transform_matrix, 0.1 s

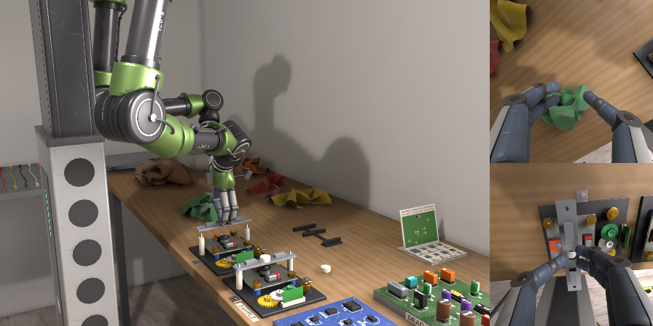R 247 -63 897, 1 -1 -100, -1 -100 1, 10, tips 0 -13 144, 12 14 146, -12 14 146. L 360 172 947, 27 -5 -96, -69 -70 -16, 34, tips 0 26 145, 12 -25 146, -12 -25 147. Base. Camera -282 -1184 1330, 46 86 -22, 88 -47 -2
right matrix: 1.000 -0.008 0.006 0.247 -0.008 -1.000 -0.012 -0.063 0.006 0.012 -1.000 0.897; gripper: 0.010; thumb: 0.000 -0.013 0.144; index: 0.012 0.014 0.146; middle: -0.012 0.014 0.146
left matrix: 0.668 -0.694 0.270 0.360 -0.710 -0.702 -0.049 0.172 0.224 -0.160 -0.962 0.947; gripper: 0.034; thumb: 0.000 0.026 0.145; index: 0.012 -0.025 0.146; middle: -0.012 -0.025 0.147
base: 0.000 0.000 0.000

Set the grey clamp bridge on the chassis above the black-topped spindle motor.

right matrix: 1.000 -0.007 0.007 0.247 -0.007 -1.000 -0.016 -0.066 0.007 0.016 -1.000 0.893; gripper: 0.000; thumb: 0.000 -0.001 0.138; index: 0.012 0.004 0.142; middle: -0.012 0.003 0.141
left matrix: 0.668 -0.694 0.269 0.360 -0.710 -0.702 -0.049 0.171 0.223 -0.159 -0.962 0.947; thumb: 0.000 0.027 0.146
